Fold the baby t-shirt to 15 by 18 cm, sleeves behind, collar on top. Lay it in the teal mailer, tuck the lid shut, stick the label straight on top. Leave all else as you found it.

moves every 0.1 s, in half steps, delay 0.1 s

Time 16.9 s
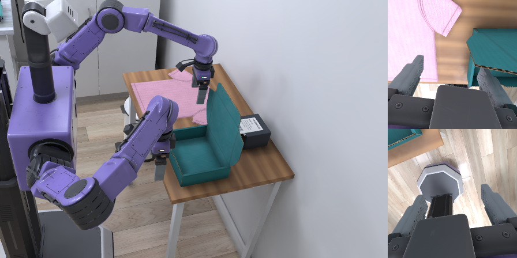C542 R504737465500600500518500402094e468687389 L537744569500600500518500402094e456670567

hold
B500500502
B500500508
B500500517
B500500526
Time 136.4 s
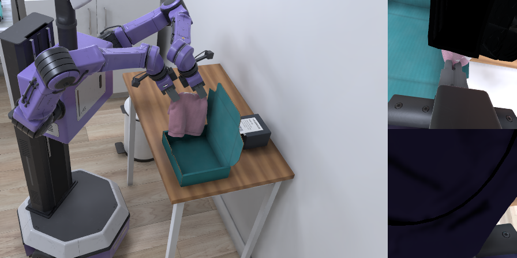C542 R515732545549586517533500406006e434661477 L540732554547587516467500594003e508689629

R495506515 L495506515
R499512508 L499512508
R500518502 L500518502
R498524500 L500524500
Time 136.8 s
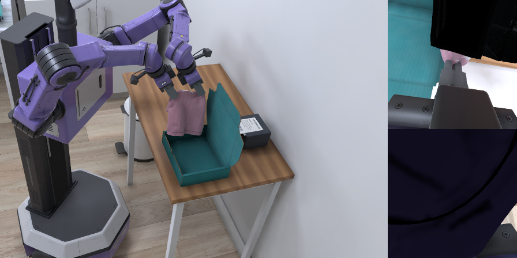C542 R515733548549586517533500406006e435661479 L539733557547587516467500594003e507690631

R498528500 L500528500
R498532498 L500532500e510520500
R500534498 L500534500
R500534498 L500536500
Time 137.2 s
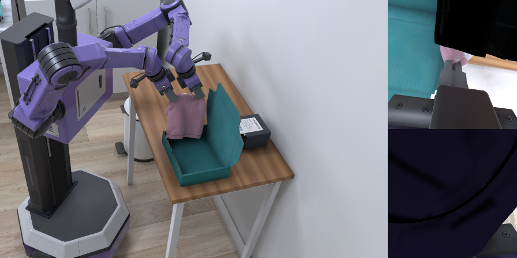C542 R514737548549586517533500406006e435661480 L540737557547587517467500594003e509692631

R500532500 L500534498
R500524500 L500524500
hold
L500504500
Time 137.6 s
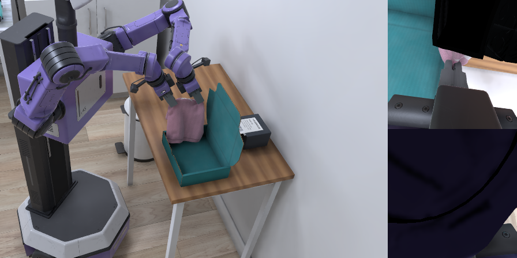C542 R515742548549586517533500406006e436661481 L540742556547587517467500594003e510694631

hold
hold
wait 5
R501502492 L501504492
R505506487502500500500 L505508487502500500500
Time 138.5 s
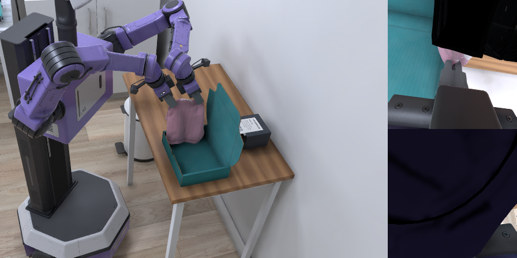C542 R515743548549586517533500406006e436661481 L540743556547587516467500594003e510694631

R508510479 L508512481504500501500
R509514475504500503500 L508514477
R509516473504500503500e511510472 L509514475504500501500
R509516475504500503500e511512472 L509516473504500501500
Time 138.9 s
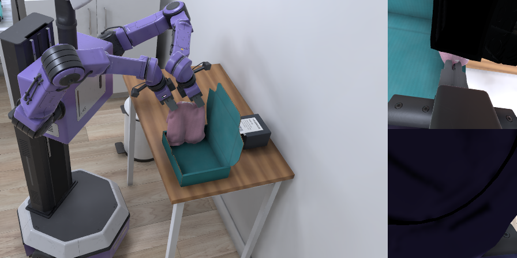C542 R516744545548586519533502406006e437662479 L541744554547587518467498594003e511694628

R509516473504500501500 L511516474506500501500
R510518471506502501500 L511518472
R510518469 L512518470506500501500
R512518470506500501500 L510520469506500503500
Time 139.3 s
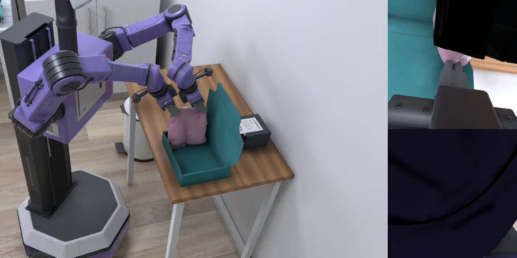C542 R517747540547586521533505406006e439664474 L542747549546586521467495594003e512695621

R510520467507500503500 L510520467506500503500
R511524465509500504500 L512522468507500503500e511514453
R513524466509500504500 L513524466510500502500
R513526466511500504500 L513526466512500502500
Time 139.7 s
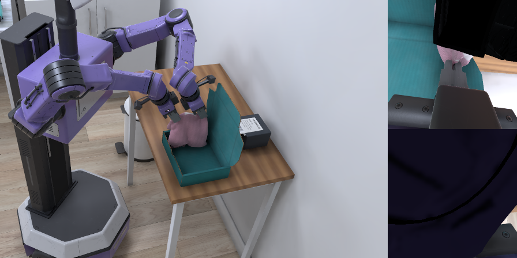C542 R519751535546585525533510406006e440667468 L544751544544586525467490594003e514696614

R513526464511500504500 L513526466512500502500
R511528463511500504500 L511528463511500504500
R511528463511500504500 L511530463511500504500
R513528462511500504500 L513530462511500504500
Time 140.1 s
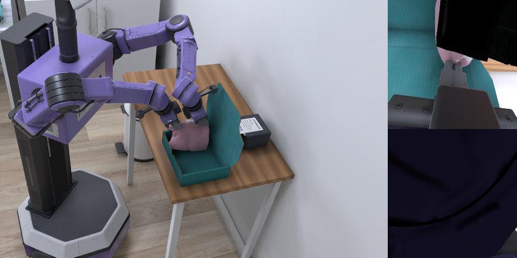C542 R521755530544585530533516407006e442672461 L546755538542585530467483593003e515698604

R513528462514500503500 L513530462511502504500
R514530460513500505500 L513528462511502504500
R514530460513502505500 L513528462513502505500
R514530460513502505500 L514528460513500505500
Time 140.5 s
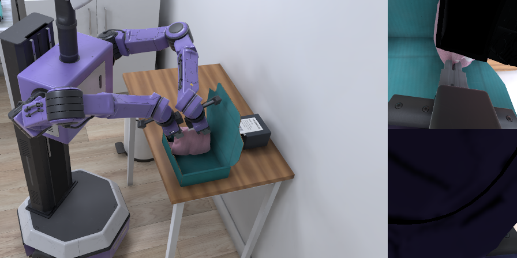C542 R523759524542583536532524408006e443678454 L548760532540584536468476592003e514701595

R514528460513500505500 L514528460514500503500e492532433
R514528460513500505500 L513528462512500502500
R513526462513500505500 L513526464512500502500
R511526463511500504500 L513526466511500504500
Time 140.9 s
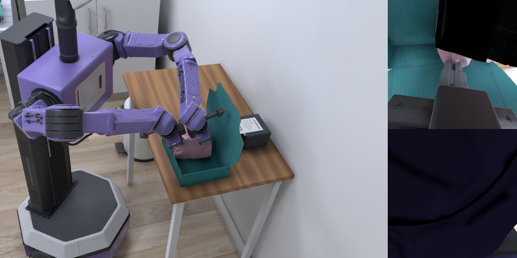C542 R526764517540582542532531410006e443686446 L551764526538582542468469590003e513705584

R510522467511500504500 L510524467511500504500
R510522469510500502500 L510522467510502502500
R510520471510500502500e496544469 L510520469508502501500
R510520471508500501500e497542473 L510518471508502501500
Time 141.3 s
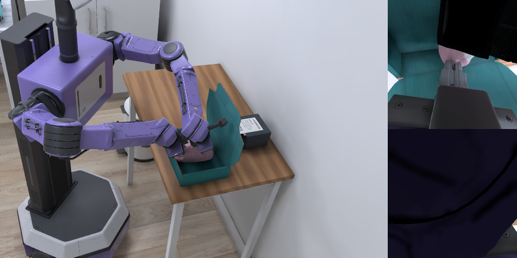C542 R527767513538580546531536412006e443691442 L552767521537581546469464588003e511709577

R509518473507500503500e497540475 L509518475508500501500
R509518475507500503500 L509518475508500501500
R508516477 L508516477
R506514479506502503500 L508514479506500501500
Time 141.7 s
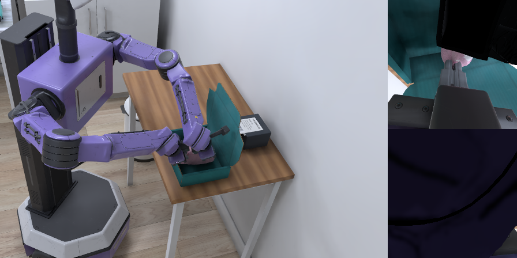C542 R529770508537578550530540414006e442699437 L554770517535579550469459586003e507715568

R506514481506500501500 L508514481506500501500
R505510483506500501500 L505512483506500501500
R505508487506500501500
hold
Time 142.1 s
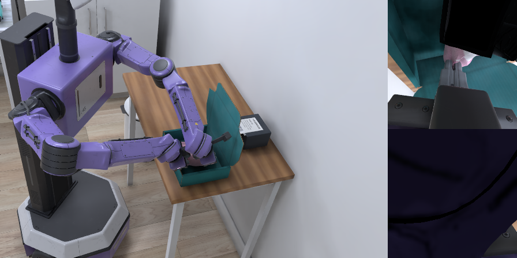C542 R530772506536577552530543415006e442702436 L555772514535578552470456585003e502719562

hold
hold
hold
hold
R501502496 L503504496
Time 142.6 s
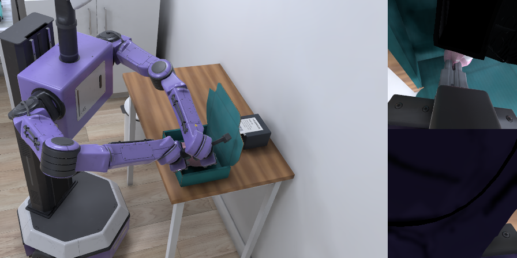C542 R530772505536577553530544415006e442703435 L555772514535578552470456585003e502720561

R503506493 L503506493
R506508489 L506508489
R509510487 L507508487
R509508487 L509510487
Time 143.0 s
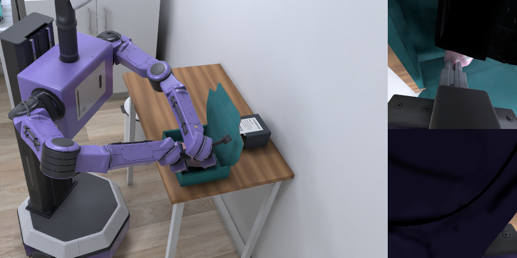C542 R530773504536577553530544415006e442704435 L555773513535578553470456585003e500722558

R506508489 L506510489
R505506493
hold
hold
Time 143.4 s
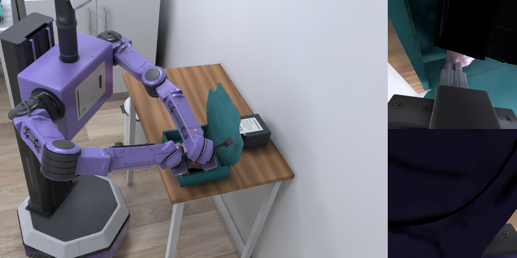C542 R531775502536577553530544415006e442705435 L556775511535578552470456585003e496725555

hold
hold
hold
R498500500500500500516 L500500500500500500517
hold
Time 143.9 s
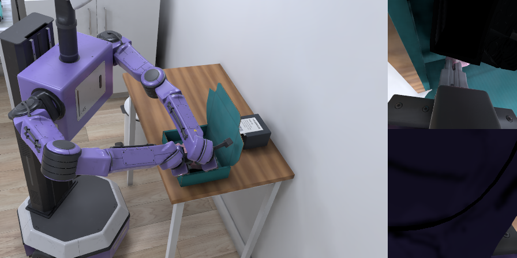C542 R532775502536577553530544415022e442705435 L556775511535578552470456585014e496725555

hold
R500500500
hold
R500498500 L500498498
R500496500 L500496498
R498494498 L498494498
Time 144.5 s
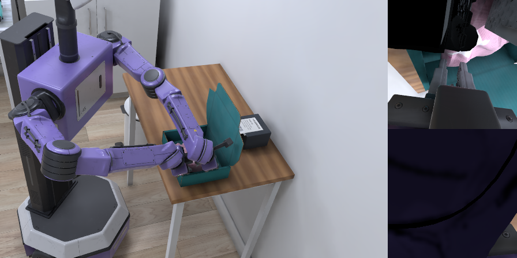C542 R531775502536577553530544415022e442705435 L556775511535578552470456585020e496725555

R498492498498500500500 L496492497498500500500
R495486493494500499500 L495486493494500499500
R494480489491500496500 L494480489489500496500
R489468482489500496500 L491470484487500495500
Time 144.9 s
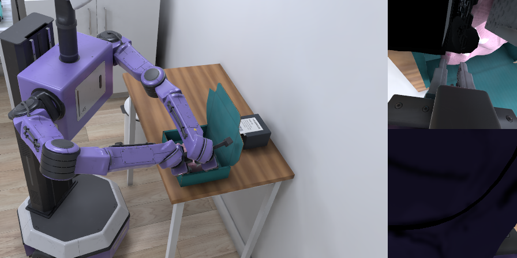C542 R531773501537578551530542414022e441703435 L556773510535579551470458586020e497723556

R486460479489500496500 L487460481485500495500
R482452476488500498500 L485452483483500495500
R480450476486500497500 L485448485482500497500e524456535
R478450477484498501500e471468501 L483448491480500500500
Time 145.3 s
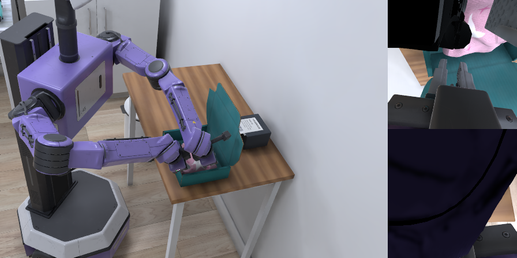C542 R529766498538580546531536412022e437698434 L554766507538582544469467589020e501716560

R475448481481496504500e475468503 L482448497477498504500
R473448483480496508500 L481448504475498503500
R471448482480496508500 L480448510475496505500
R468448484480496508500 L479448514477496506500
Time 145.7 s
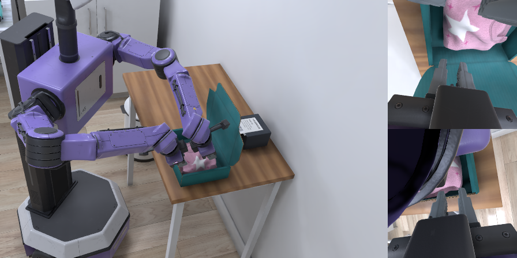C542 R525758495536585538532527409022e433693435 L551758507537587533468478592020e506708569

R468448484480496508500 L478448518477498506500
R468450486482496509500 L480450521479498504500
R470454488484498507500 L482454521481498504500
R477468492489498506500 L487466516487498504500
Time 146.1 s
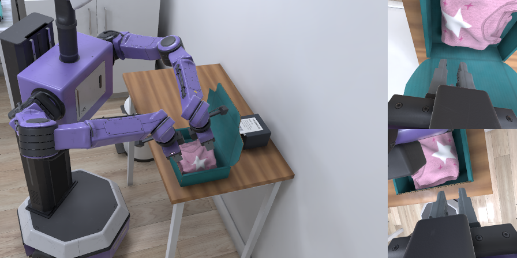C542 R520750492531590530532520407022e429687437 L548750510534591523468489594020e509701579

hold
hold
hold
hold
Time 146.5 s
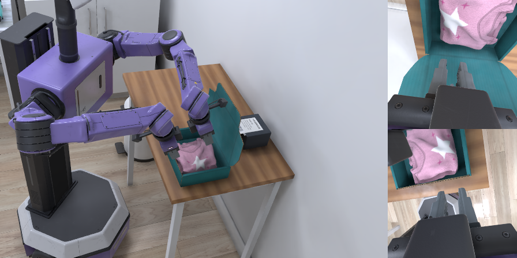C542 R518748491530591528533518407022e428685438 L547748511533592520467491594020e510700582

hold
L494504519500500498493e510502524
L489508539498500498500
L485514558497500495495
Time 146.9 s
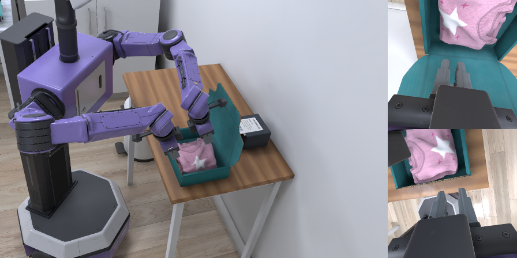C542 R518748491530591528533518407022e428685438 L546749513534592520467492594013e511700584

L483516568497500493500
L480520572497500493497
L480522572497500493500
L481526570497500493500e514502578
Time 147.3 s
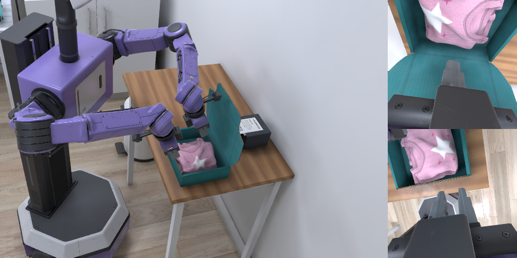C542 R518748492530591528533518407022e428685438 L544751523537591518467495594000e514698597

L481528568499500494500e511506573
L482532564497500493500e510510567
L485532558498500491500e507510560
L488534551498500491500
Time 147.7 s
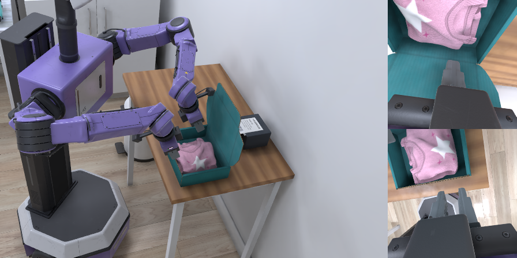C542 R518748492530591528533518407022e428685438 L541756533541590516467498594000e515699608

L492536541498500491500
L494540533
L497542528
L498544522
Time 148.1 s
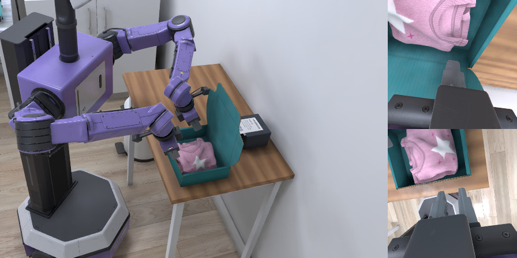C542 R518748491530591528533518407022e428685438 L540762539545588515467500594000e516701614

L499544518
L499546516e508530514
L499548514
L502546513
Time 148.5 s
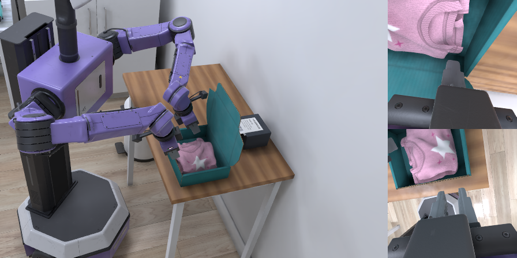C542 R518748491530591528533518407022e428685438 L540769542545588515467500594000e517705616

L500546508
L501544506
L501540504
L502528502
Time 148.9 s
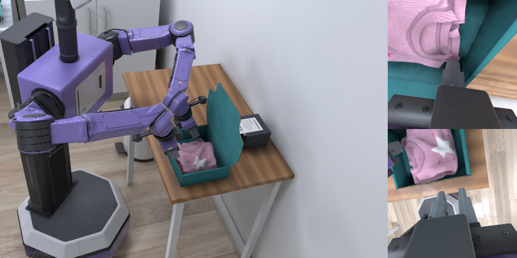C542 R518748491530591528533518407022e428685438 L540776543545588515467500594000e518709617

hold
L500506500
hold
hold
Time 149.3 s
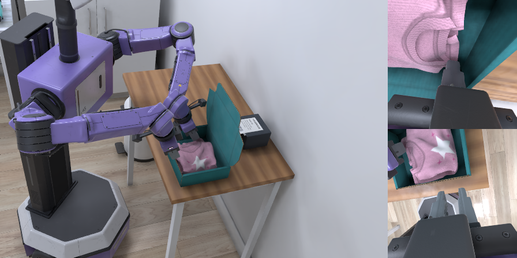C542 R518748491530591528533518407022e428685438 L540778543545588515467500594000e518709616

hold
L500504500
L500506500
L500510500
L500510500
L500512498
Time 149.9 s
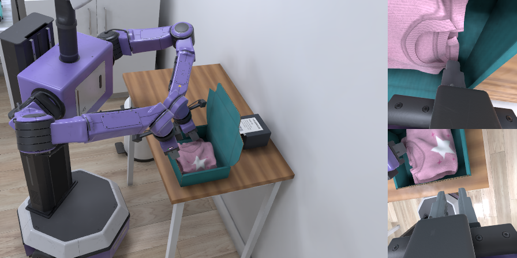C542 R518748491530591528533518407022e428685438 L540779543545588515467500594000e518710616

L500514498
L500514498
L500514500e503514496
L500514500
